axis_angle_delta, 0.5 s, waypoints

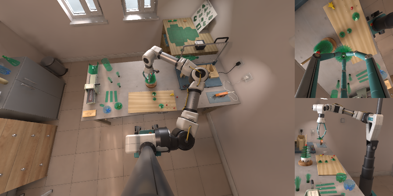R 574 -54 314, 0 0 -100, -53 85 0, 17, tips 0 -15 199, 12 7 199, -13 8 199. Base. Camera 43 -10 1159, 37 -2 -93, -7 -100 0

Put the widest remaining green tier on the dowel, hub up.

position: 10.9 -3.6 5.5; rotation: -0.49 -0.87 0.03 0.3; gripper: 0.2; thumb: 0.0 1.1 -0.4; index: -1.2 -0.9 -0.5; middle: 1.3 -0.9 -0.5
base: 0.0 0.0 0.0
